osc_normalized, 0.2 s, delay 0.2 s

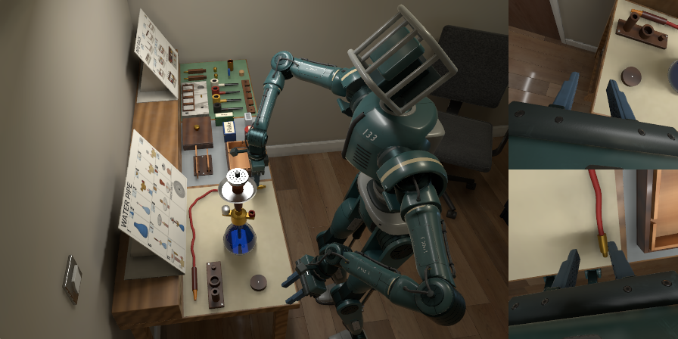R 411 -214 76, 4 2 -100, 2 -100 -2, 44. L 382 313 134, 64 3 -77, 5 -100 0, 44. Base. Camera 563 926 1291, -9 -70 -71, -99 13 0

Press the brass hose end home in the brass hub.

[-0.004, -0.014, -0.010, -0.001, 0.007, -0.004, 0.20, 0.000, 0.000, 0.000, 0.000, 0.000, 0.000, 0.20, 0.000, 0.000, 0.000]
